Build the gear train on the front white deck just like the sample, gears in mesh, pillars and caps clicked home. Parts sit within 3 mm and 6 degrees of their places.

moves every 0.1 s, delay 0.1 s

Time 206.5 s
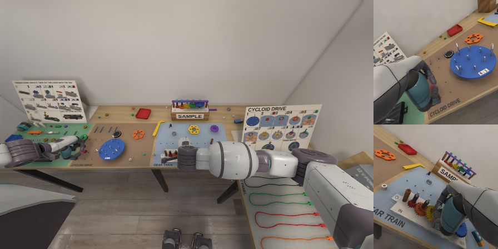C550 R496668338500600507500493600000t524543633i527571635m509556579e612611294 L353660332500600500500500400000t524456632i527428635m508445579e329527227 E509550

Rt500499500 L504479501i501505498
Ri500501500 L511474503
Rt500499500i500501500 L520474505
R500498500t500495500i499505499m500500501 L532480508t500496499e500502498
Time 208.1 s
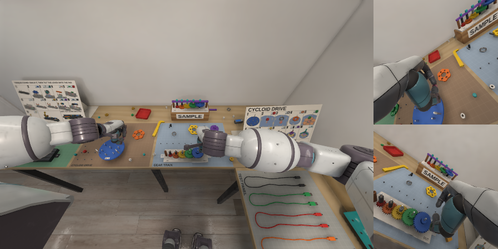C550 R525647342500600505500495600010t524536633i526579635m509555592e641590282 L418647349500600499500499400000t524456633i527429635m508445579e332549261 E509550

R556492507498500500500e538471463 L555501502
R556491507e535470462 L556500496
R555492507498500500500 L556501492500501500500
R553491508 L556500490
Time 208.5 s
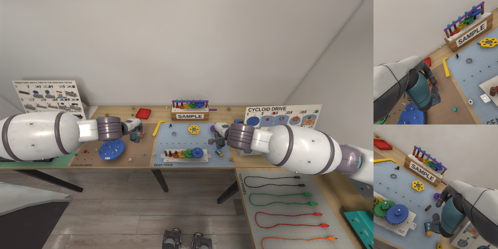C550 R548644345500600502500498600010t524536633i526579635m509555592e655578267 L441647350500600500500500400000t524456633i527429635m508445579e340561279 E509550

R550492507498500500500 L556500489e530528545
R541494505 L556500489e534528547
R531494505 L556499490e538529546
R519499503 L556502489e543532544
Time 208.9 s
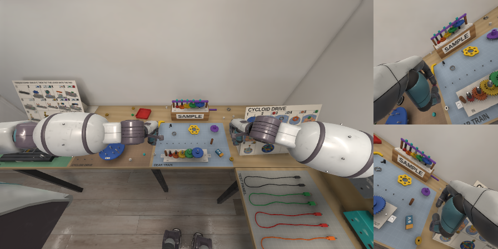C550 R567641348500600501500499600010t524536633i526579635m509555592e663570255 L463647345500600500500500400000t524456633i527429635m508445579e353573298 E509550

R510497503 L556499490e547530543
L556500489e550529541
L555502488e552528537
L551503490e551525532
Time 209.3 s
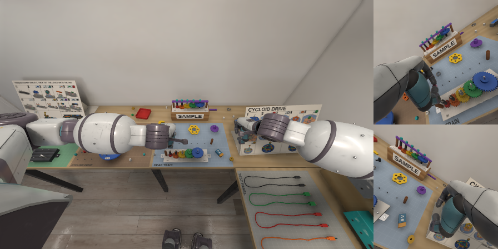C550 R571640348500600500500500600010t524536633i526579635m509555592e664569253 L486647341500600500500500400000t524456633i527429635m508445579e373585314 E509550

L545506491e546523525
R500501499 L534513492e536521516
L523516495e524517508
L512518498e512512501
